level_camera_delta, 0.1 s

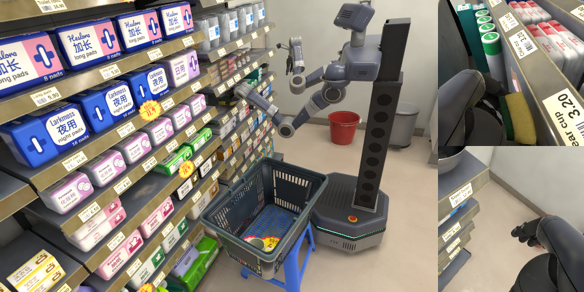R 405 566 1826, -23 97 -4, 34 11 93, 96, tips 15 -12 123, 21 106 124, 4 106 125, -13 107 122, -28 104 102. L -17 599 1525, -72 51 46, -53 2 -85, 39, tips 16 -13 125, 21 -67 126, 3 -66 126, -12 -58 122, -28 -60 109. Camera 1508, -7 51 86, 99 14 0

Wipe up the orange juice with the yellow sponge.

R500500500 L507507517500507500485t500491500i500505499m500504499r500500500
